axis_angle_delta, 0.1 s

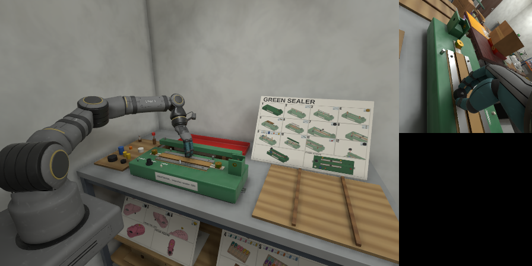R 513 -117 79, 0 0 -100, -70 -72 0, 16, tips 10 25 104, 20 54 105, 5 54 105. Base. Camera -125 -499 437, 84 43 -34, 44 -90 -3

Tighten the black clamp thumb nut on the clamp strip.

position: -0.1 0.0 0.0; rotation: 0.37 0.04 -0.93 0.7; gripper: 0.1; thumb: 1.1 1.9 -0.7; index: -0.2 -1.1 -0.4; middle: 0.0 -1.0 -0.4
base: 0.0 0.0 0.0
